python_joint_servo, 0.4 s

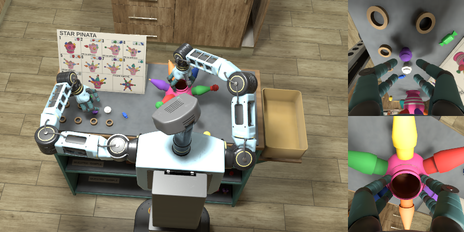R joints 129 1 -127 76 -41 72 120, 487 13 1032, 1 0 -100, -41 91 0, 54, tips 19 -35 131, 19 35 131, -19 35 131, -19 -35 131. L joints 107 93 -110 99 -68 83 9, 399 414 941, 3 -41 -91, 100 8 0, 36, tips 18 28 131, 19 -25 130, -19 -25 130, -19 25 130. Torso joints 676. Base. Camera -635 45 2566, 53 -1 -85, 5 -100 4
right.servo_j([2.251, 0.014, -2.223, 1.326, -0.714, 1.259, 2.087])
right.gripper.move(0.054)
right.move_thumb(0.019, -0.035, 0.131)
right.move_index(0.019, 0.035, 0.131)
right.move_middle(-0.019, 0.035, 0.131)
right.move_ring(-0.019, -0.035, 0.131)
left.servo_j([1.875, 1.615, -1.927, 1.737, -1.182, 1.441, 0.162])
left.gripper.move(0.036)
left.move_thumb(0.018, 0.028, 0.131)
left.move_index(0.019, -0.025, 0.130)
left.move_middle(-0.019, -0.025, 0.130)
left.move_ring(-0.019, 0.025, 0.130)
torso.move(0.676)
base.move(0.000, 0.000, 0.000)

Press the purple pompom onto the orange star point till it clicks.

right.servo_j([2.240, 0.012, -2.229, 1.329, -0.717, 1.251, 2.084])
right.gripper.move(0.039)
right.move_thumb(0.019, -0.023, 0.129)
right.move_index(0.019, 0.016, 0.127)
right.move_middle(-0.019, 0.015, 0.127)
right.move_ring(-0.019, -0.015, 0.127)
left.servo_j([1.827, 1.598, -1.957, 1.755, -1.188, 1.357, 0.162])
left.gripper.move(0.041)
left.move_thumb(0.018, 0.029, 0.132)
left.move_index(0.019, -0.029, 0.132)
left.move_middle(-0.019, -0.029, 0.131)
left.move_ring(-0.019, 0.028, 0.132)
